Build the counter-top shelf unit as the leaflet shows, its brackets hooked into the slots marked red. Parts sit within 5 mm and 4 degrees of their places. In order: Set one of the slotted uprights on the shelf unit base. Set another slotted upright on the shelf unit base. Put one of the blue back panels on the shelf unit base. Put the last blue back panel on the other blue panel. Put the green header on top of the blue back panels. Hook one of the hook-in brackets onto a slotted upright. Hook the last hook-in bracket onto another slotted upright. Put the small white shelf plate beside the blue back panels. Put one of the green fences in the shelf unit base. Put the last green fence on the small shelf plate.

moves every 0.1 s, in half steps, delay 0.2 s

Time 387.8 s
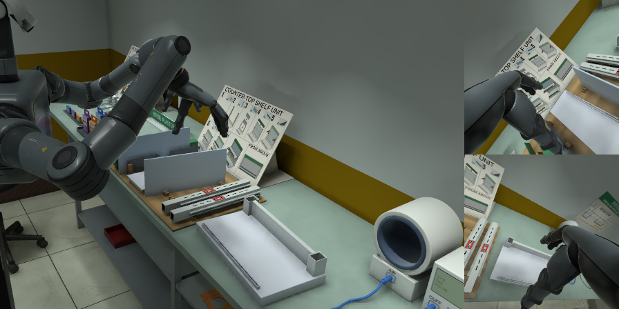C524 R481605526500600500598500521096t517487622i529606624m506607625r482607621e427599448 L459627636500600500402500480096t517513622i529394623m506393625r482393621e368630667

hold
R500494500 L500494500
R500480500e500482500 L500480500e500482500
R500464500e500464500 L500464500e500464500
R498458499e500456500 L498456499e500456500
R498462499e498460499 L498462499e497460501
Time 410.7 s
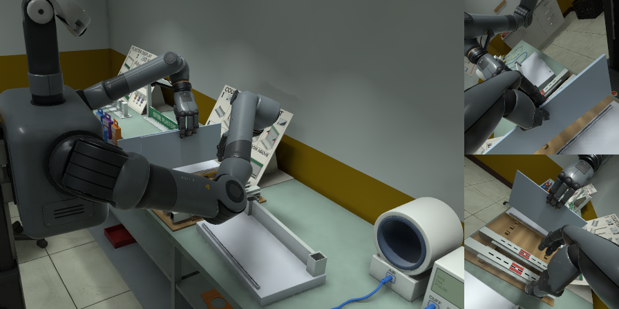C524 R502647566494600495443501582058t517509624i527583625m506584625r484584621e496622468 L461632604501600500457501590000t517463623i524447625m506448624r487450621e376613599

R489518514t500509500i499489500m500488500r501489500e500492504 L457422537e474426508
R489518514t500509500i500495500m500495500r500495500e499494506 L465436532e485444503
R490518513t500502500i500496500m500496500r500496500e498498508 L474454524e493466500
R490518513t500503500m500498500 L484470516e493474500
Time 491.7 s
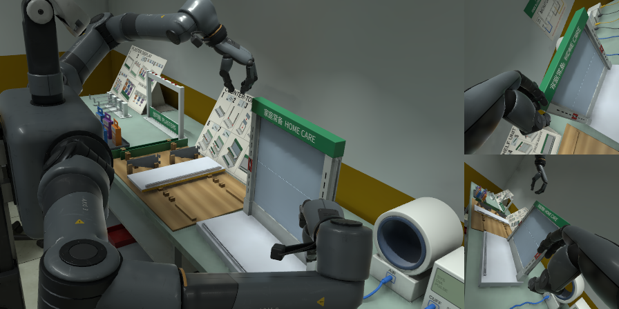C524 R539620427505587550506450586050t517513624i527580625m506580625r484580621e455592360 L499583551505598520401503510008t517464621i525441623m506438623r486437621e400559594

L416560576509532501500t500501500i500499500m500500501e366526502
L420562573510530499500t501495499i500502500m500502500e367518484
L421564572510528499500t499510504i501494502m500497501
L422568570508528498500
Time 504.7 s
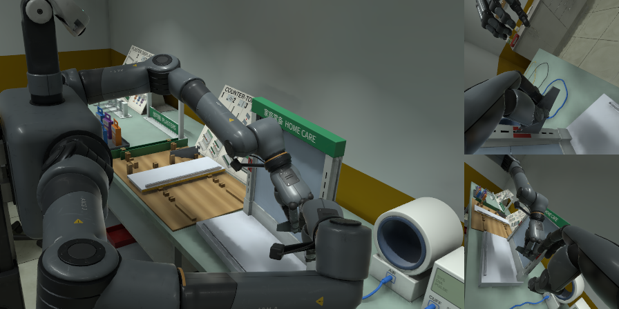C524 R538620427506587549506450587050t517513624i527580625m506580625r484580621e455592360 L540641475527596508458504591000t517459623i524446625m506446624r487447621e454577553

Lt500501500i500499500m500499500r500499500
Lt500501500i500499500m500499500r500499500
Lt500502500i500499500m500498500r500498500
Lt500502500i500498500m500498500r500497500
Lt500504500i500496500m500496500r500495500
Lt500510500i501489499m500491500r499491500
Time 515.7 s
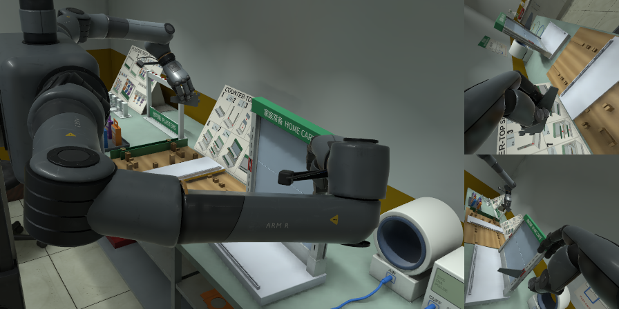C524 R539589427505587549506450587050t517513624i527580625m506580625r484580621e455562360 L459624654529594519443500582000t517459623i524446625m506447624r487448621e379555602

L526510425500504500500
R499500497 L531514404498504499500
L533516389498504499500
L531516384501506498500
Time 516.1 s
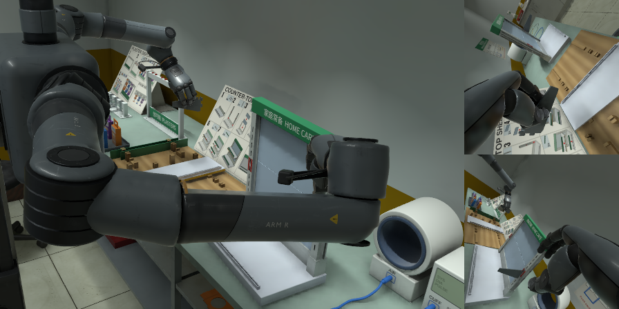C524 R538589427505587549506450587050t517513624i527580625m506580625r484580621e455562360 L464627637529594518445501584000t517459623i524446625m506447624r487448621e373553601

L531514384499506497500
L530512383498506499500e495488497
L530512383498506499500e501488498
L530512383498506499500
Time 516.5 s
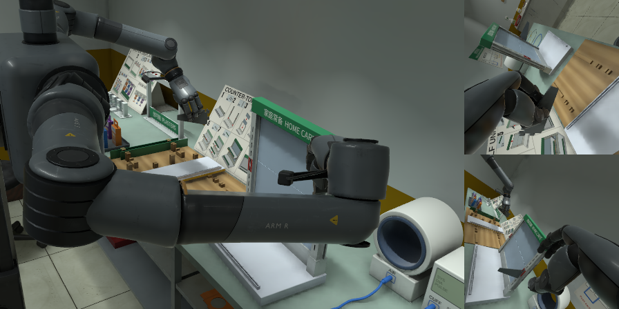C524 R538589427506587549506450587050t517513624i527580625m506580625r484580621e455562360 L470630615531594517448501586000t517459623i524446625m506447624r487448621e370550600

L528514382
L528510382498504499500
L528510382498506499500
L530512383498508499500e542510508
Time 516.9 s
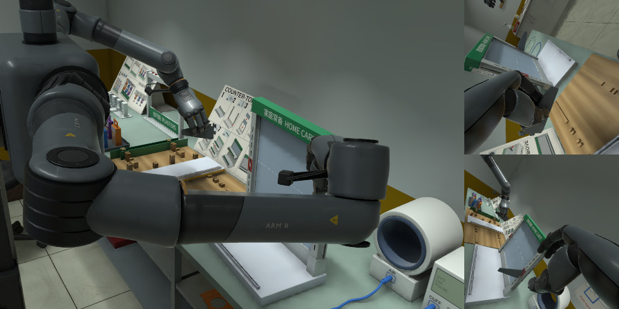C524 R538589427505587549506450587050t517513624i527580625m506580625r484580621e455562360 L477633585531594516452501588000t517459623i524446625m506447624r487448621e372550600

L531512384498506499500
L536512384498506499500
L538514388498508499500
L541514403
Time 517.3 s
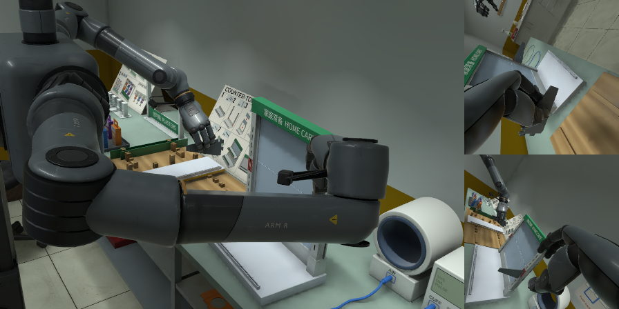C524 R538589427506587549506450587050t517513624i527580625m506580625r484580621e455562360 L483636560532594513456502590000t517459623i524446625m506447624r487448621e383554602

L542512425499506497500
L536510451
L527508474500502500500
L516506489500502500500
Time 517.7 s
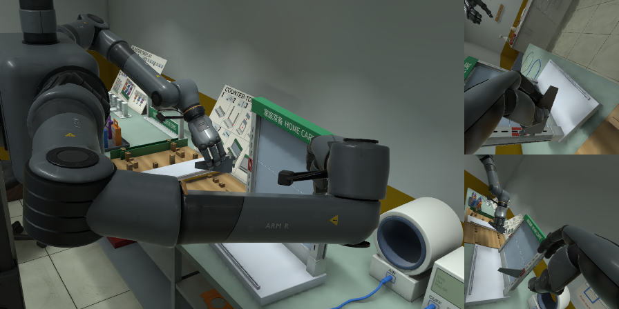C524 R539589427506587549506450587050t517513624i527580625m506580625r484580621e455562360 L491639543533594511460503592000t517459623i524446625m506447624r487448621e396562602

hold
hold
hold
L499498502
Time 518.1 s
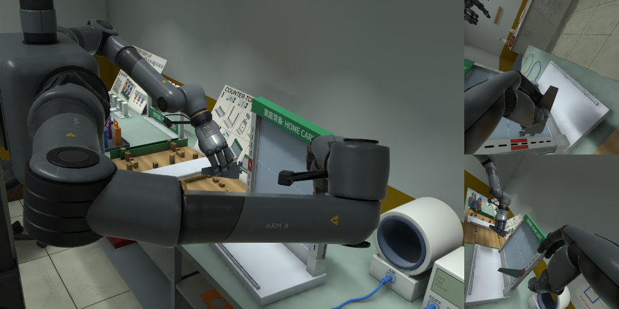C524 R539589427506587549506450587050t517513624i527580625m506580625r484580621e455562360 L494640540533594511461503592000t517459623i524446625m506447624r487448621e399564601

hold
L502498504
L509496508498500499500
L513496513498502499500
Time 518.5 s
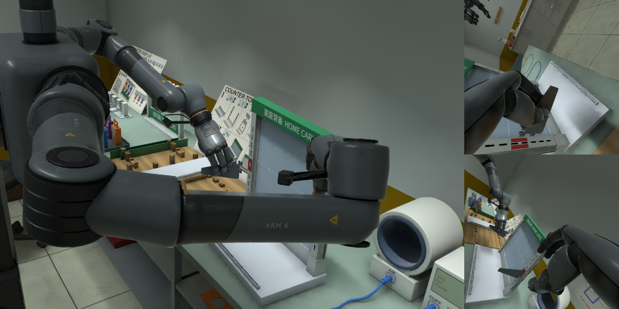C524 R538589427506587549506450587050t517513624i527580625m506580625r484580621e455562360 L494640541533594511461503592000t517459623i524446625m506447624r487448621e399563601

L515496514
L516496512498502499500e513490498
L514498508e513490498
L509498505
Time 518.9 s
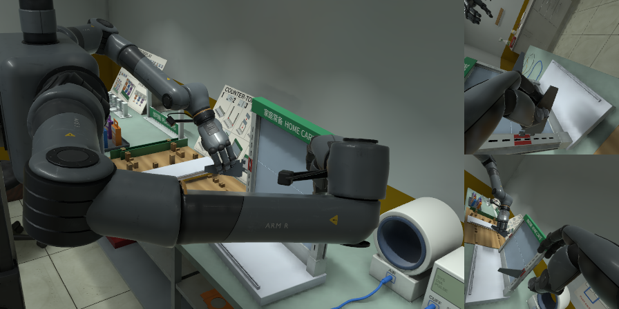C524 R538589427506587549506450587050t517513624i527580625m506580625r484580621e455562360 L497639543533594510462504592000t517459623i524446625m506447624r487448621e401562601

hold
hold
hold
hold
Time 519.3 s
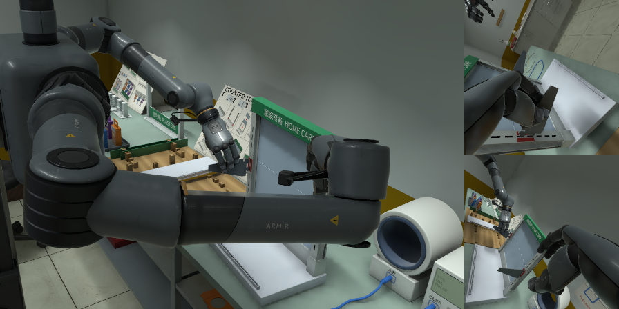C524 R538589427506587549506450587050t517513624i527580625m506580625r484580621e455562360 L499639544534594509463505593000t517459623i524446625m506447624r487448621e402561601

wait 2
L502500501503500499500
L505500503
L505500503
L505500503
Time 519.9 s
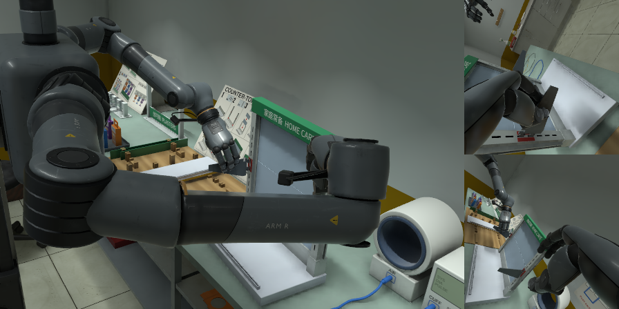C524 R538589427506587549506450587050t517513624i527580625m506580625r484580621e455562360 L499639544534594510463504593000t517459623i524446625m506447624r487448621e402561601

L505500503
L504500500
L504500498t506470484i498522489m500509496
L505500496
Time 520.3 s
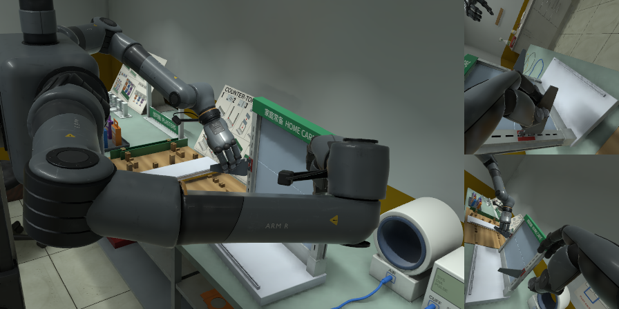C524 R538589427506587549506450587050t517513624i527580625m506580625r484580621e455562360 L500639545534594510463504593000t517459623i524446625m506447624r487448621e403562600

hold
L501500503
L500500507
L499500509
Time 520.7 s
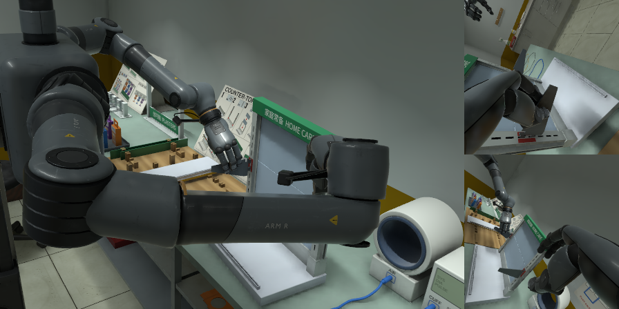C524 R538589427506587549506450587050t517513624i527580625m506580625r484580621e455562360 L500639544534594510463503593000t518459623i524446625m506447625r487448620e403562600

L504500509
L509500508
L512500507
L514500508
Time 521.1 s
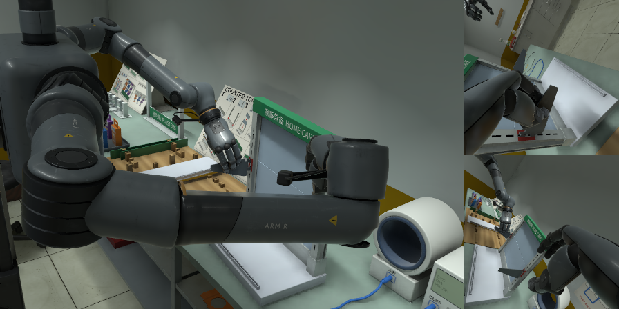C524 R538589427506587549506450587050t517513624i527580625m506580625r484580621e455562360 L501639545534594510463504593000t518459623i524446625m506447625r487448620e403562600

L503500502500500500500
L501498503t503470484i498523488m500509495r500503499
hold
hold
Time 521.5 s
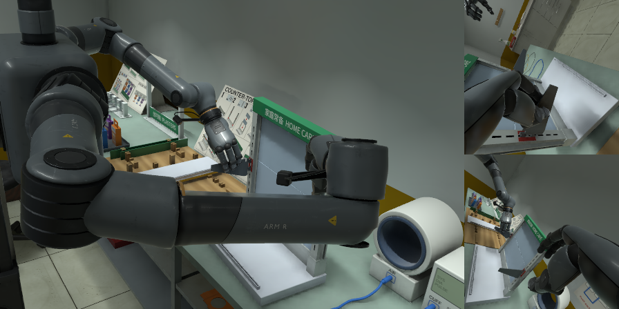C524 R538589427506587549506450587050t517513624i527580625m506580625r484580621e455562360 L501639545533594510463504593000t518458623i524445625m506447625r487448620e404562600

hold
hold
L503498502
L500498500
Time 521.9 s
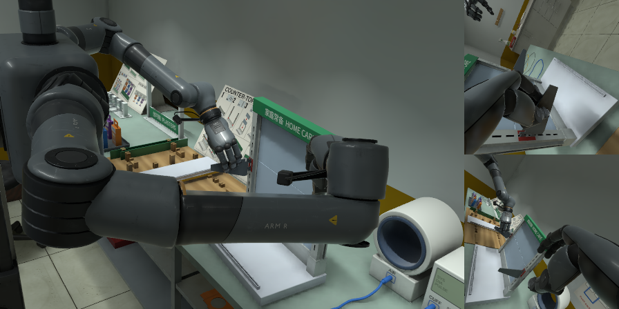C524 R538589427506587549506450587050t517513624i527580625m506580625r484580621e455562360 L500639545533594510463504593000t518458623i524445625m506447625r487448621e403562600

L495498497501500498500
L491498495
L490498494
L490498497
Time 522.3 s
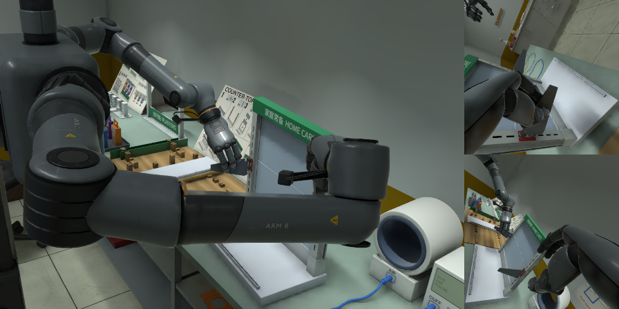C524 R539589427505587549506450587050t517513624i527580625m506580625r484580621e455562360 L499638544534594510463503593000t518459623i524446625m506447625r487448621e403561601

hold
L498500499
hold
hold
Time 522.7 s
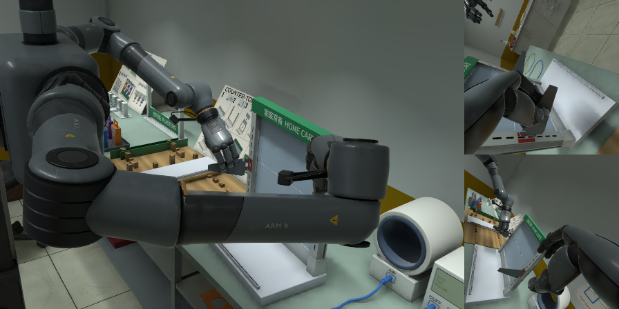C524 R539589427505587549506450587050t517513624i527580625m506580625r484580621e455562360 L499638544534594510463503593000t518459623i524446625m506447625r487448621e402561601

L500500500
L500502500499502497500
hold
L501502503499502497500
Lt503471485
L501500503498502499500
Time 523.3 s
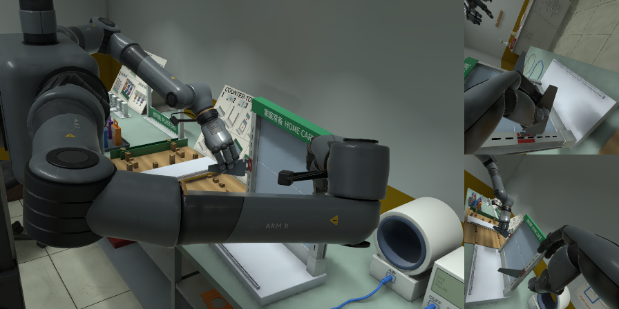C524 R538589427506587549506450587050t517513624i527580625m506580625r484580621e455562360 L499639544535593509464504593000t518459623i524446625m506447625r487448621e402562601

L500500500498502499500
hold
hold
hold
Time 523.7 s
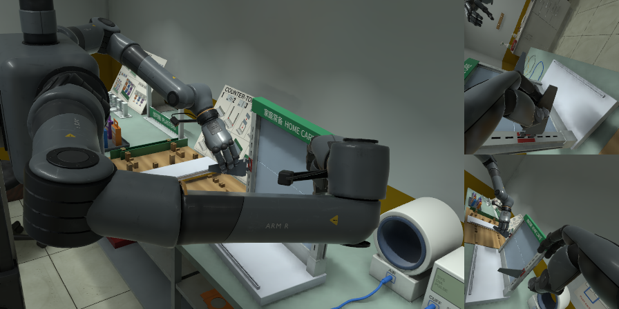C524 R538589427506587549506450587050t517513624i527580625m506580625r484580621e455562360 L499639544536593508465505594000t517459623i524446625m506447625r487448621e401562601

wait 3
L501498503
L502496504
L504496505
L505498503
L506500501
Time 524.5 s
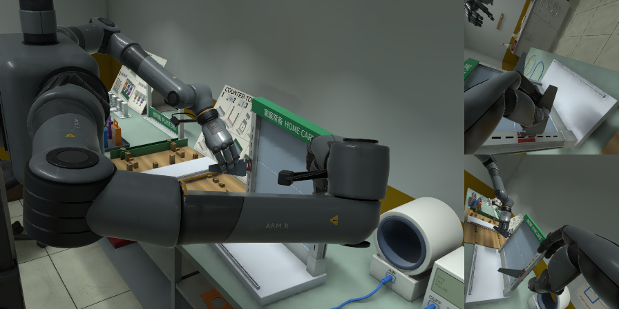C524 R538589427506587549506450587050t517513624i527580625m506580625r484580621e455562360 L499639545536593508465505594000t517459623i524446625m506447625r487448621e402562601

L505500499
L502500497
L502500497
hold
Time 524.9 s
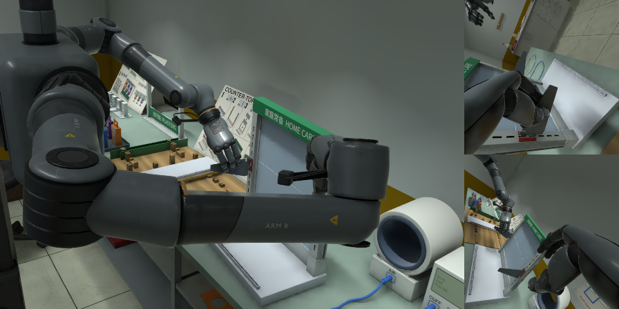C524 R538589427506587549506450587050t517513624i527580625m506580625r484580621e455562360 L501639545536593508465505594000t517459623i524446625m506447625r487448621e403562601

L499498502
L498498503
L499498506
L503500506
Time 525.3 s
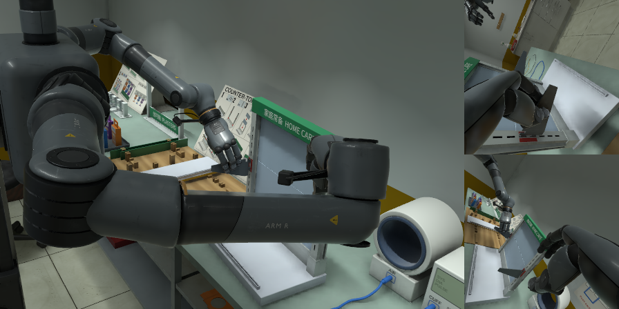C524 R538589427506587549506450587050t517513624i527580625m506580625r484580621e455562360 L501639545536593508465506594000t517459623i524446625m506447625r487448621e403562601

L507500504
L508500502
L507500504
L503502502
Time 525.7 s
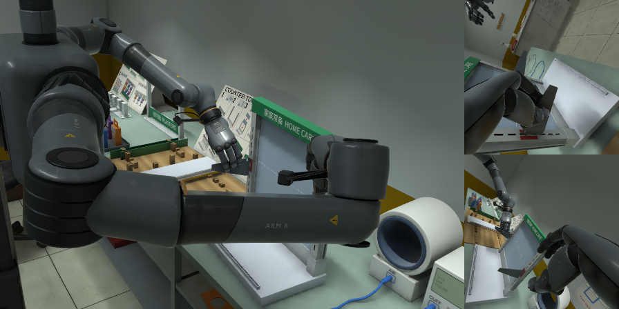C524 R538589427506587549506450587050t517513624i527580625m506580625r484580621e455562360 L502639545536593508465506594000t517459623i524446625m506447625r487448621e403562600

L500506500
L500510500
L500512500
hold
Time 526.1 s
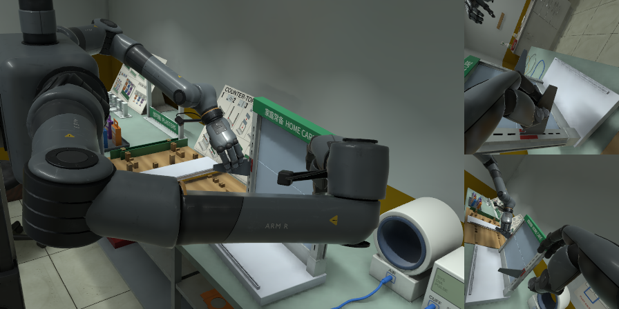C524 R538589427506587549506450587050t517513624i527580625m506580625r484580621e455562360 L502640546536593508465505594000t517459623i524446625m506447625r487448621e404563600

L499502502
hold
hold
hold
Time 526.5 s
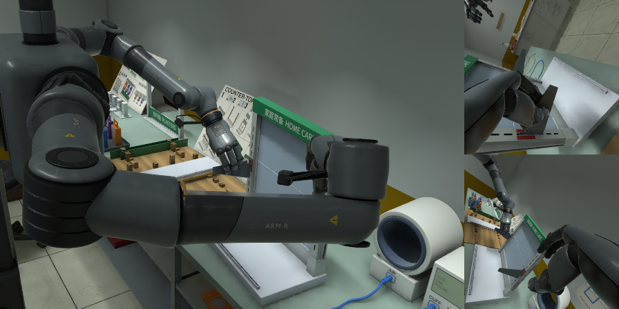C524 R538589427506587549506450587050t517513624i527580625m506580625r484580621e455562360 L502641546536593508465505594000t517459623i524446625m506447625r487448621e404563600

Lt501481492i499516493m500506497r500502499
Lt500495499i500504499m500502500r500501500
Lt500501500i500499500m500499500r500499500
Lt500501500i500499500m500498500r500498500
Lt500501499i500498499m500498499r500498500
L502502501t500502499i500498499m500498499r500497500
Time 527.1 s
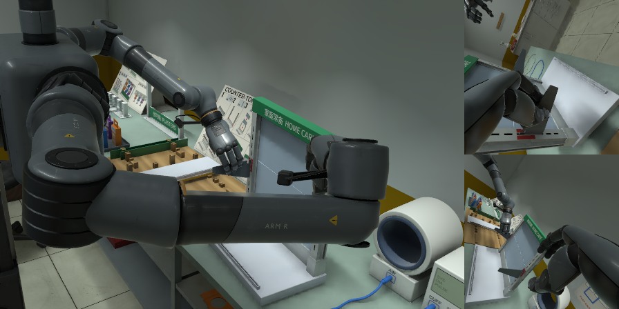C524 R538589427506587549506450587050t517513624i527580625m506580625r484580621e455562360 L502641546536593508465505594000t518461623i524444625m506445625r487447621e404563600

Lt500507500i501493500m500493500r499491500
Lt500511500i501491500m500491500r499489500
Lt499508501i501494500
hold
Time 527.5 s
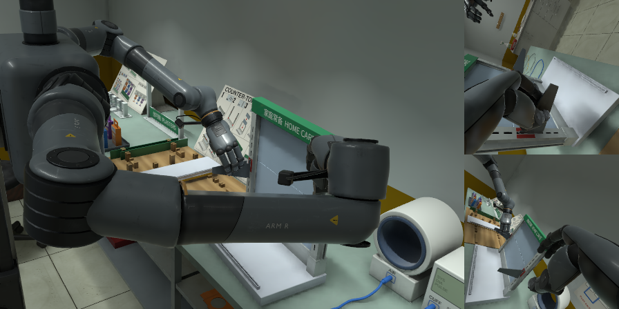C524 R539589427505587549506450587050t517513624i527580625m506580625r484580621e455562360 L502641546536593508465505594009t517465623i525439625m506441624r486441621e404563600

hold
hold
L497492498
L492480498
L488466497
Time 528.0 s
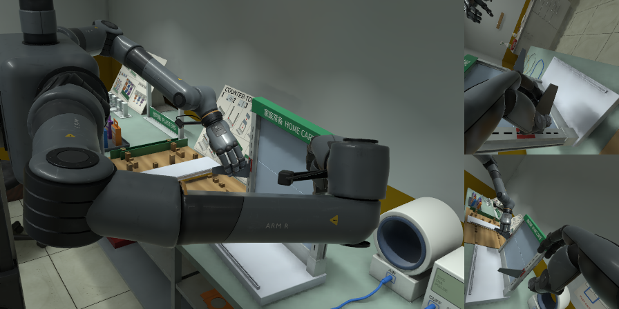C524 R538589427506587549506450587050t517513624i527580625m506580625r484580621e455562360 L502641546536593508465505594020t517471624i525435624m506435624r486435621e403563600

L482454494
L476442493500498500500e472464504
L472436497497492501500e463460504
L472450509495472501500
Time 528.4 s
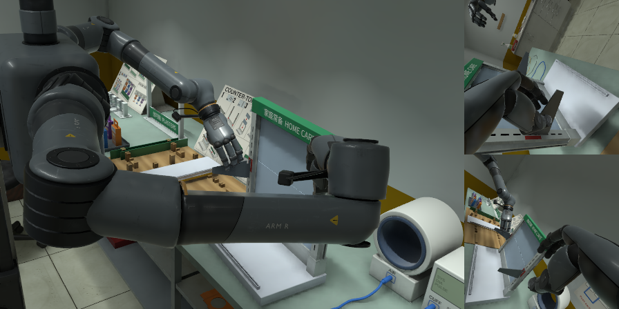C524 R538589427505587549506450587050t517513624i527580625m506580625r484580621e455562360 L498631545537593508465506593020t517471624i525435624m506435624r486435621e399558601

L473466521489452503500
L474482529486442501500
L476494532487440499500
L477504535487440499500
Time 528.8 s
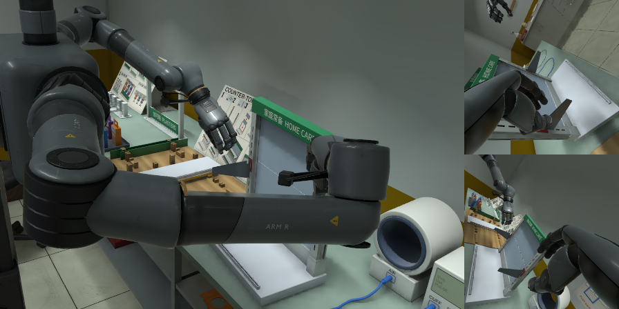C524 R538589427505587550506450586050t517513624i527580625m506580625r484580621e455562360 L492622549532594513438511577020t517471624i525435624m506435624r486435621e386555602

L479510539488440497500
L477518542489440496500
L475524546490438494500
L477528547491438492500
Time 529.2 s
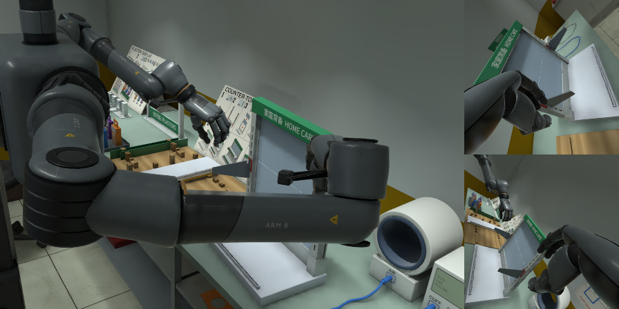C524 R538589427505587549506450587050t517513624i527580625m506580625r484580621e455562360 L488623556527595516413517546020t517471624i525435624m506435624r486435621e376563602

L479532548491440492500
L480536546493440491500
L481538544494440490500t500502500i500498500m500498500r500498500e497544494
L482540545494440490500
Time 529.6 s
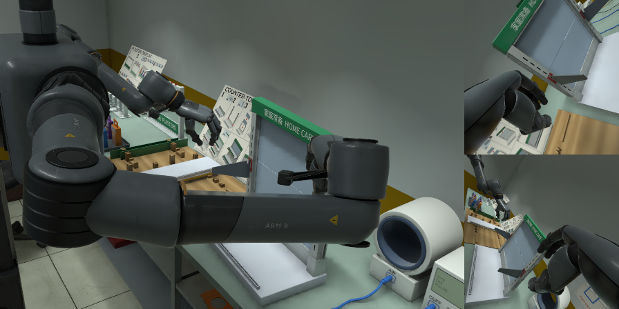C524 R538589427506587549506450587050t517513624i527580625m506580625r484580621e455562360 L482630568524595522403525495020t517471624i525435624m506435624r486435621e370572600

L483542544496440491500m500498500
L482546543497438489500
L482548543500438488500
L485548542502440489500
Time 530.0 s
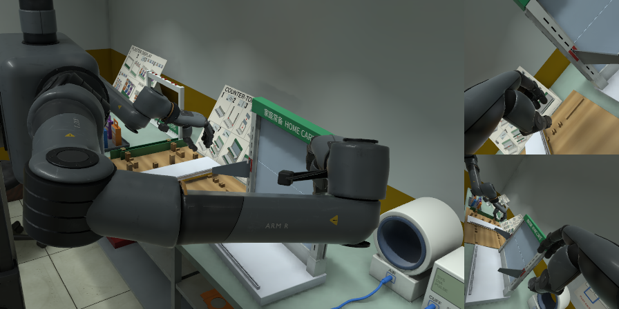C524 R538589427506587549506450587050t517513624i527580625m506580625r484580621e455562360 L479639578521594528419532452024t516473624i525433624m506433624r486433621e371584598

L486548540502440489500e533568475
L487548539503438490500e539566474
L488550537505438491500e543566467
L489550535507440492500e546564462
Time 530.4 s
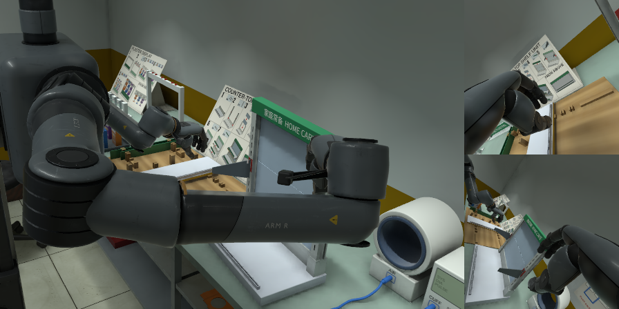C524 R538589427506587549506450587050t517513624i527580625m506580625r484580621e455562360 L475649588514592537452539421024t516473624i525433624m506433624r486433621e377599593

L490548533507440492500e548560459
L491546532509440493500e552556456
L493544531509440493500e558550453
L494544529510440494500e560550442
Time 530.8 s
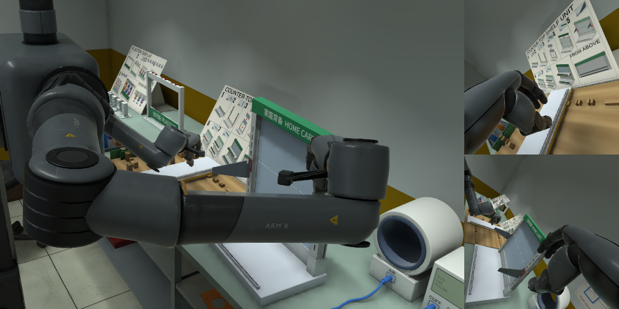C524 R538589427506587549506450587050t517513624i527580625m506580625r484580621e455562360 L472659596502589545494545411024t516473624i525433624m506433624r486433621e387611584

L497540528510440494500e552570408
L496536523509446496500e549570390
L492534518507456500500e550546404
L495524513507468500500e544522438
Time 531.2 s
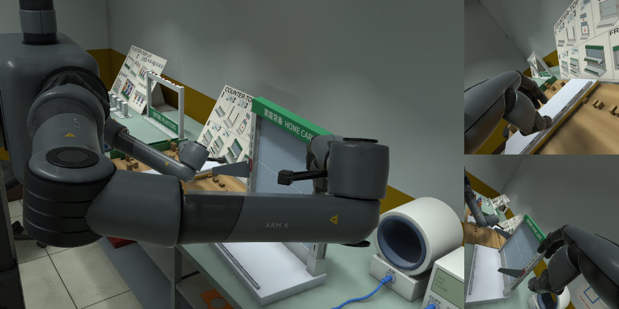C524 R539589427506587549506450587050t517513624i527580625m506580625r484580621e455562360 L471667602487587548531549419024t516473624i525433624m506433624r486433621e398625566

L498516508504480500500e533508464
L500508504e517502482
L499502502500498500500e503500495
hold
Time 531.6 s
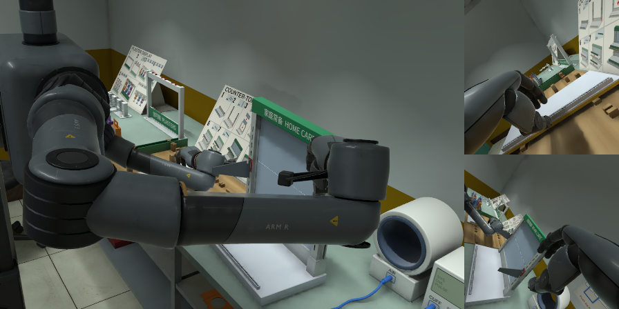C524 R539589427506587549506450587050t517513624i527580625m506580625r484580621e455562360 L470671604477585547548552429024t516473624i525433624m506433624r486433621e405628556

L500500500
hold
hold
L499506502
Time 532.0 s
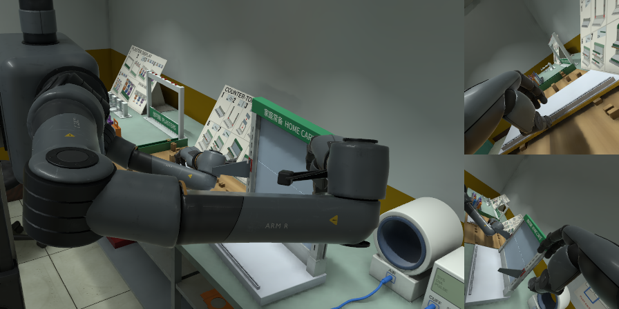C524 R538589427506587549506450587050t517513624i527580625m506580625r484580621e455562360 L470671604477585547548552430024t516473624i525433624m506433624r486433621e405628556

L495512504e499504490
L490522508502498501500e500508484
L488530512e501506487
L488534516
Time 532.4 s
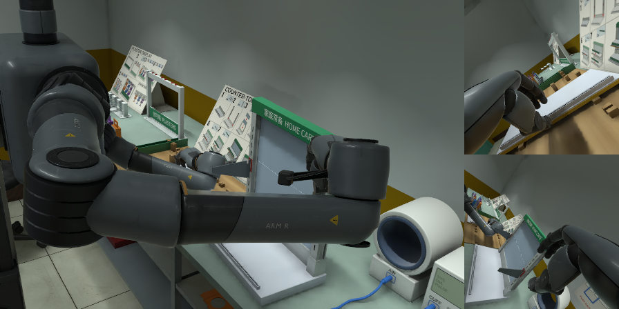C524 R538589427506587549506450587050t517513624i527580625m506580625r484580621e455562360 L469673605476585547548553430024t516473624i525433624m506433624r486433621e405628554

L489532519t500497500i500502500m500503500r500503500
L491526515t500494500i500504500m500505500r500505500
L495516509r500505500
L498506503t500495500i500504500m500505500r500505500
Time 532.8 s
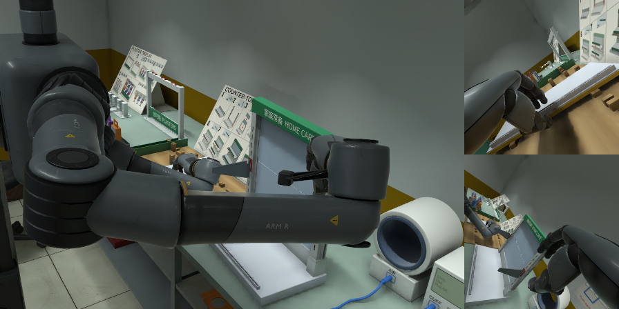C524 R538589427506587549506450587050t517513624i527580625m506580625r484580621e455562360 L467680609476584548548553430022t517472624i525434624m506434625r486434621e405629554

L500502500t500496500i500504500m500501500r500500499
Lt500496500i500499500r500499500
Lt501493498i500503499m500502499r500502499
Lt501495498m500503499r500501500
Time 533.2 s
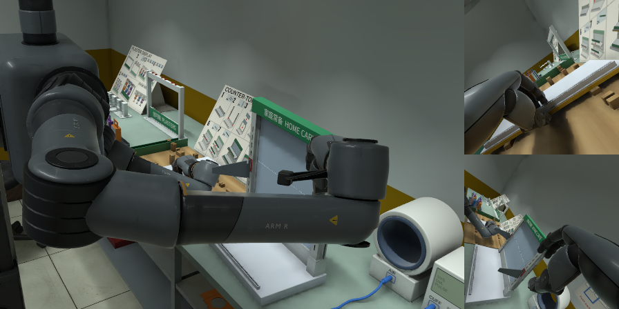C524 R538589427506587549506450587050t517513624i527580625m506580625r484580621e455562360 L466681609476584548548553431014t516466624i525436625m506437625r486436621e405629554

Lr500502499
hold
hold
Lr500501500
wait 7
L500500500
L502498501
hold
L500496500t500494498i500504499m500503499r500502499
L500492500
